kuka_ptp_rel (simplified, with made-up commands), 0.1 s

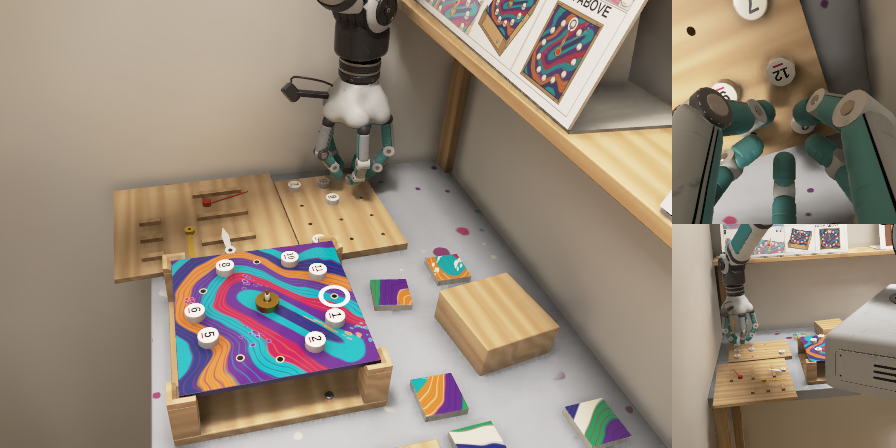R joints 23 67 60 0 54 15, 692 -274 48, -1 0 -100, 78 -63 -1, 32, tips 0 -24 146, 23 -8 147, 15 20 147, -14 20 146, -23 -7 146. Torso joints 787. Base. Camera -54 -497 510, 77 25 -59, 35 -94 5

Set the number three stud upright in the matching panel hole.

PTP_REL {A1 -0.14, A2 0.61, A3 -1.20, A4 0.13, A5 0.44, A6 -0.30}
GRIP(32.7)
